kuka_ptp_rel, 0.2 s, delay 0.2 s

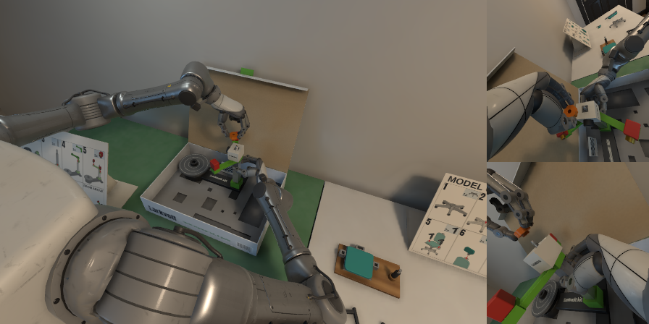R joints 20 39 -38 98 88 -14 35, 636 -94 971, 3 97 -24, 100 -3 1, 18, tips 16 34 134, 26 68 135, 7 68 135, -11 47 60. L joints 61 26 -52 97 62 -68 7, 653 -74 1105, 1 -3 -100, -40 92 -3, 25, tips 15 -29 134, 25 -69 135, 7 -70 136, -11 -47 60. Torso joints 873. Base. Camera 19 -368 1678, 65 26 -72, 39 -92 2

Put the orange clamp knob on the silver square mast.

R: PTP_REL {A1 -0.01, A2 0.01, A3 0.03, A4 -0.02, A5 0.14, A6 -0.02, A7 -0.12}
R: GRIP(3.6)
L: PTP_REL {A1 -0.25, A2 -0.24, A3 -0.30, A4 0.11, A5 -0.50, A6 0.12, A7 0.29}
L: GRIP(9.9)
L: SET_thumb({thumb_x -1.0, thumb_y 0.0, thumb_z 0.8})
